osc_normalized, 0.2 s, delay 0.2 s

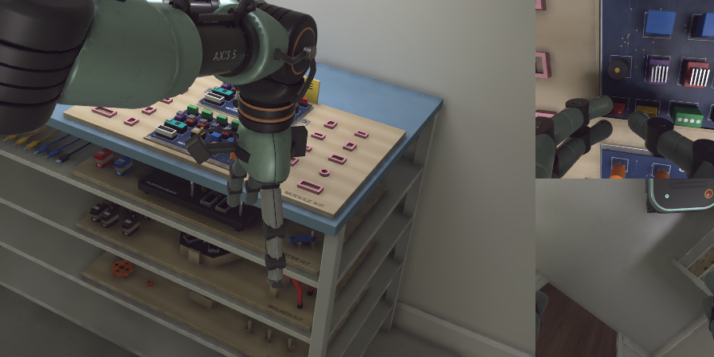R 325 -371 1069, 0 0 -100, 0 100 0, 126, tips 0 -75 146, 12 74 147, -12 74 147. L 510 268 838, 10 -9 -99, -70 70 -13, 12, tips 0 11 142, 12 -18 147, -12 -18 147. Base. Camera 128 -1007 1584, 26 79 -55, 96 -27 6

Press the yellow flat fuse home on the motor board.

[0.009, 0.006, -0.003, 0.000, 0.000, 0.000, -1.00, 0.000, 0.000, 0.000, 0.000, 0.000, 0.000, 0.000, 0.000, 0.000, -0.102, -0.020, 0.077, 0.015, 0.008, 0.000, -0.05, 0.000, 0.005, -0.006, 0.000, 0.000, 0.000, 0.000, 0.000, 0.000, 0.000, 0.000, 0.000]
